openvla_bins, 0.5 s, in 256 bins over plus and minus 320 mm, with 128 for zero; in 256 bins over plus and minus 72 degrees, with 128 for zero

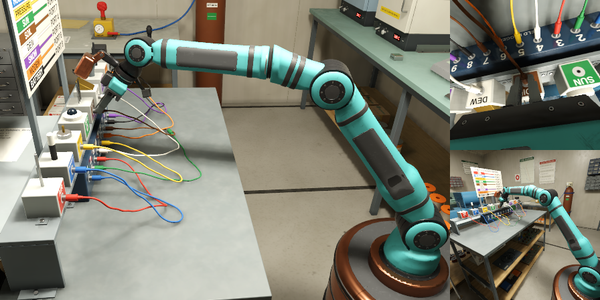R -384 -129 1261, -64 70 32, 12 51 -85, 13. Base. Camera 1521, 4 -86 -51

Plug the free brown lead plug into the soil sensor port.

131 128 128 128 128 128 1 128 128 128
